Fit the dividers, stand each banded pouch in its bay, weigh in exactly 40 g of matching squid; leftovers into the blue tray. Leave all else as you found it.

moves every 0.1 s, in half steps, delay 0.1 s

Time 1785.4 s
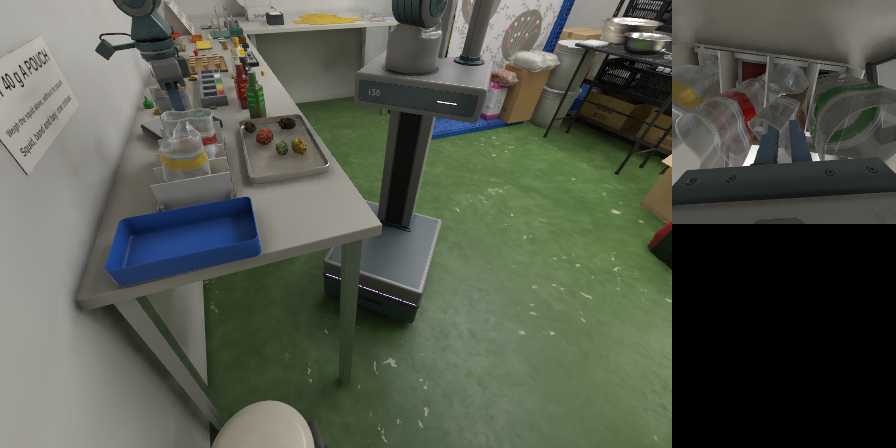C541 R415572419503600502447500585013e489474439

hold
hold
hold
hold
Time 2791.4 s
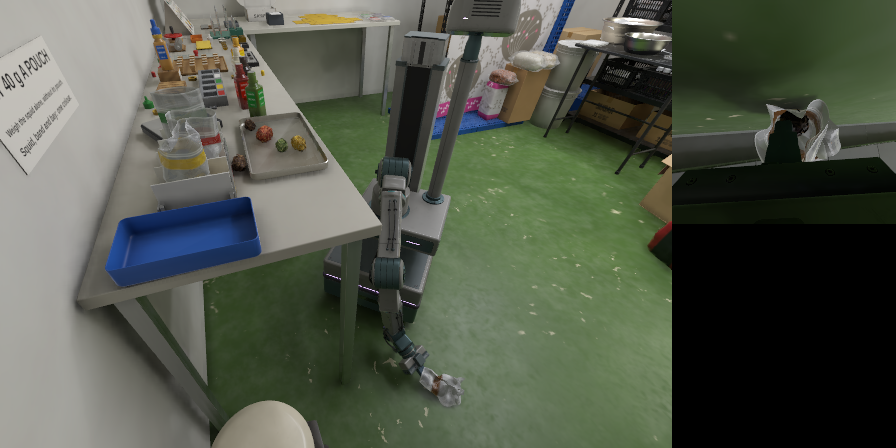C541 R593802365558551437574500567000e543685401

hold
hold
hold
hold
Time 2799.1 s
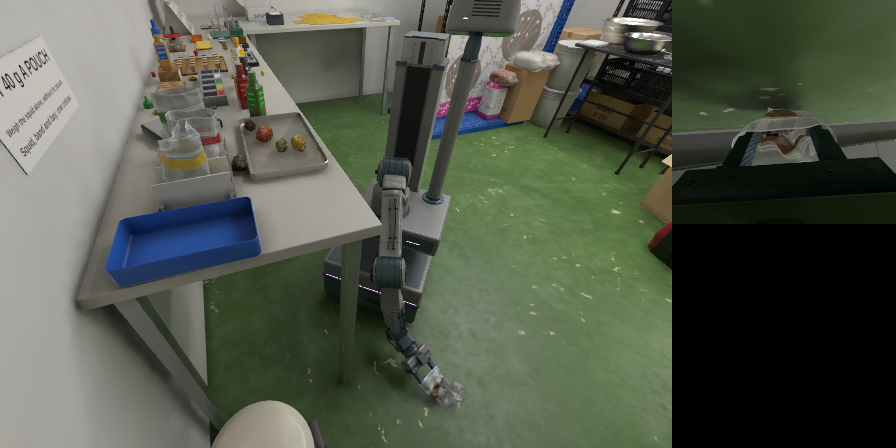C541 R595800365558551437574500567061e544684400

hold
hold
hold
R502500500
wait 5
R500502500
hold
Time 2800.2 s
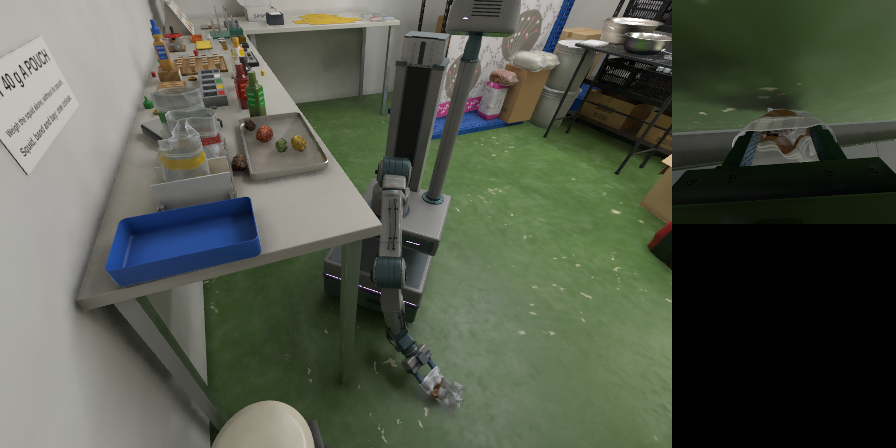C541 R595800364558551437574500567061e544684400

hold
hold
hold
hold
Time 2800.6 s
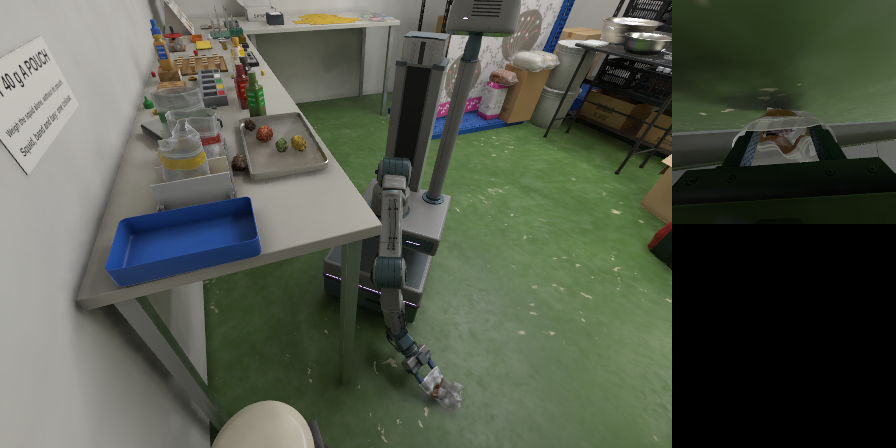C541 R595800365558551437574500567061e544684400

hold
hold
hold
hold
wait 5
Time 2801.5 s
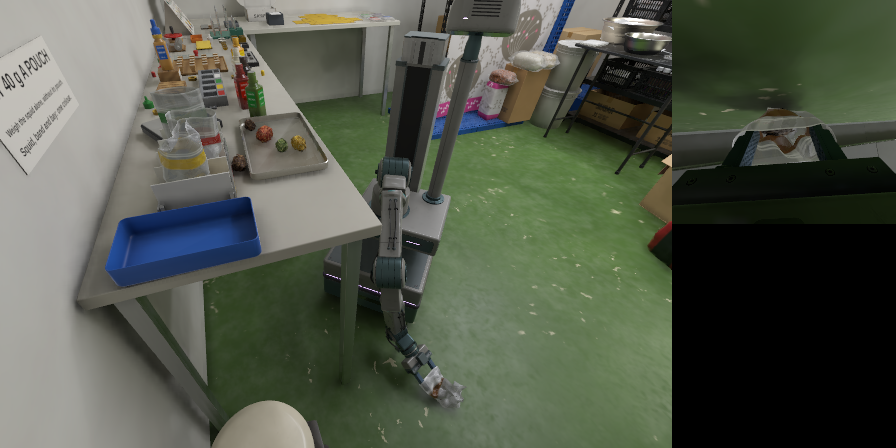C541 R595800365558551437574500567061e544684400

hold
hold
hold
hold
hold
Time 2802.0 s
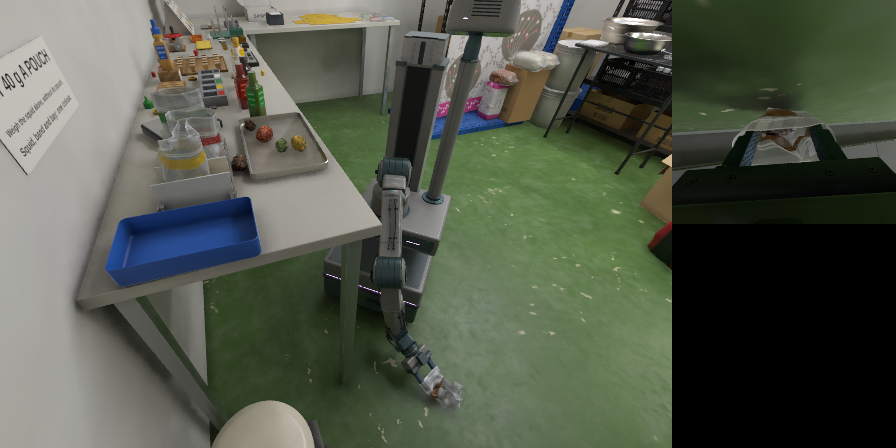C541 R595800365558551437574500567061e544684400

hold
hold
hold
hold
hold
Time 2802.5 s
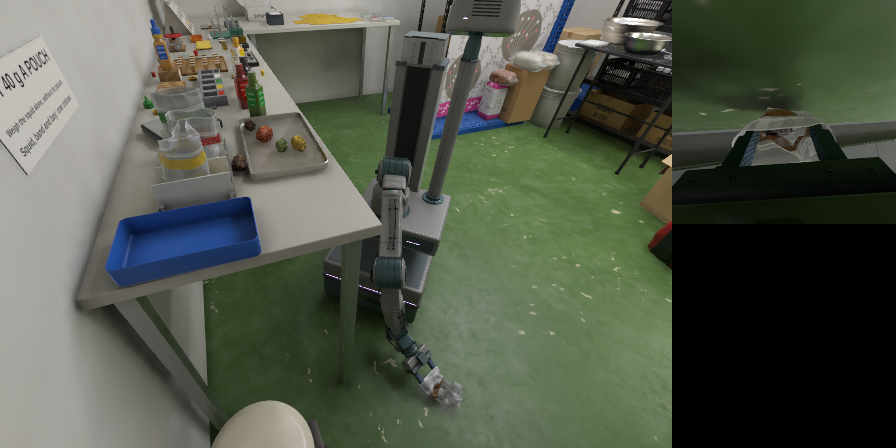C541 R595800365558551437574500567061e544684400

hold
hold
hold
hold
hold
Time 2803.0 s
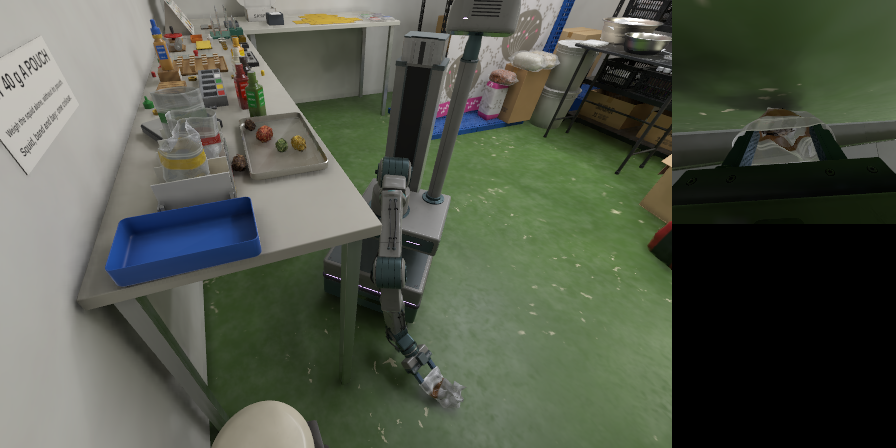C541 R595800365558551437574500567061e544684400

hold
hold
hold
hold
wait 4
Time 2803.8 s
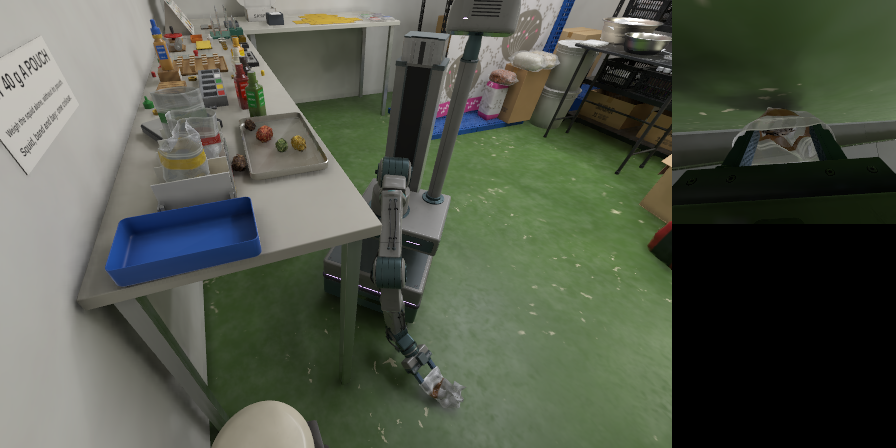C541 R595800365558551437574500567062e544684400

hold
hold
hold
hold
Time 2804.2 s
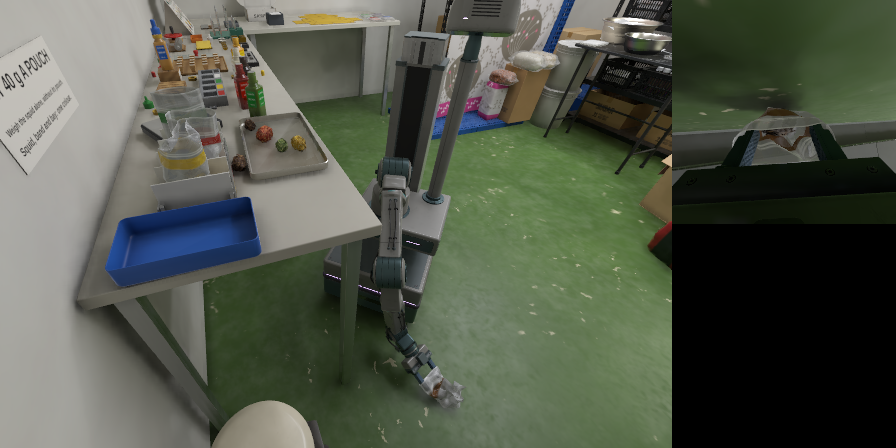C541 R595800365558551437574500567062e544684400

hold
hold
hold
hold
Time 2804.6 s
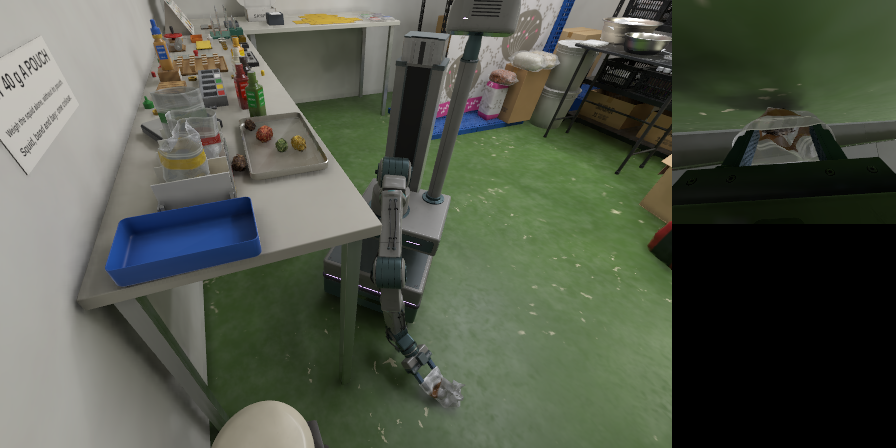C541 R595800365558551437574500567062e544684400

R503474497508500506500
R505450495513500513500
R508428490519500518500
R508428492524500521500
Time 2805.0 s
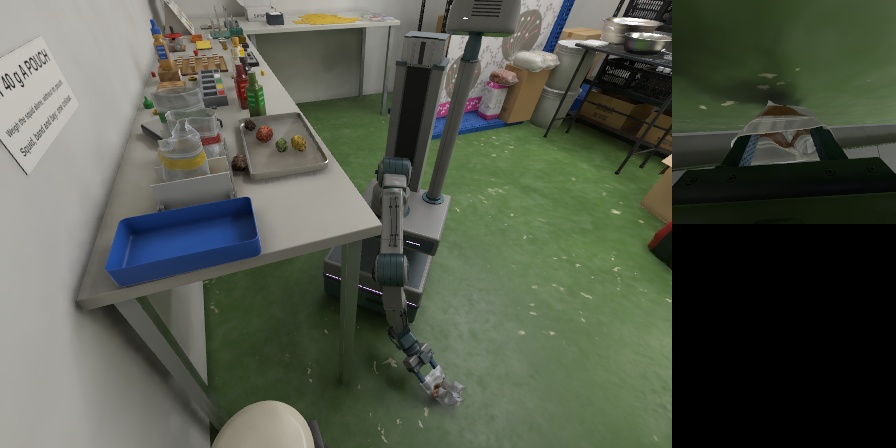C541 R596797364557554438574500567063e545676398

R510422489526500523500
R510424491526500524500
R508432492524500523500
R507442494521500518500
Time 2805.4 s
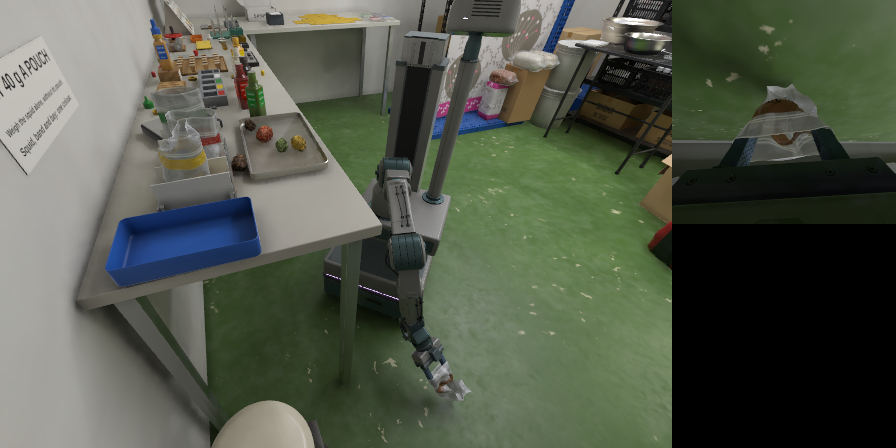C541 R597780363545574450574500567066e553651393

R503466497513500511500
R501486498
hold
hold
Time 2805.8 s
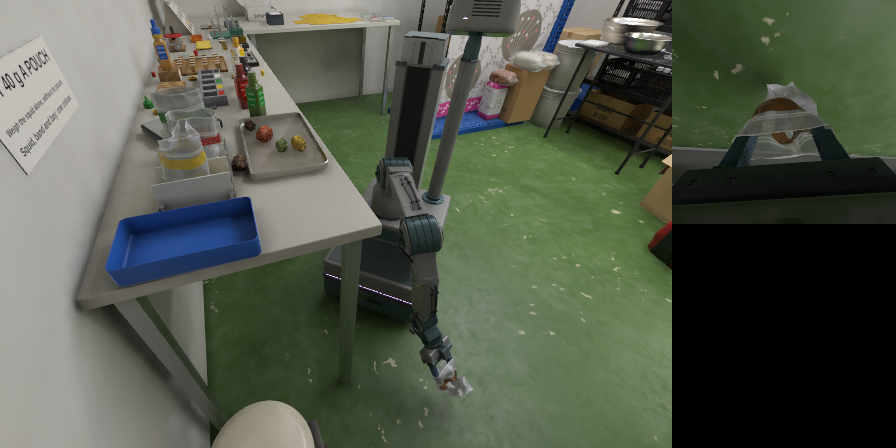C541 R598773362538582458574500567066e559638394

hold
hold
hold
hold
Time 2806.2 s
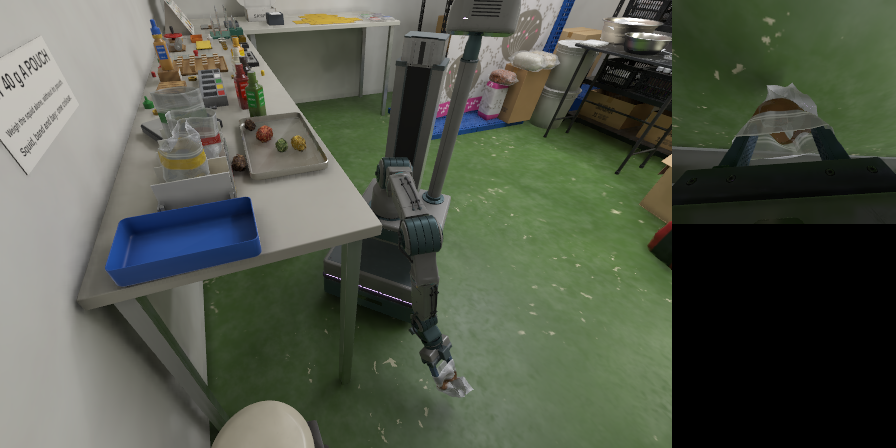C541 R598773362539582457574500567066e559639394

hold
hold
hold
hold
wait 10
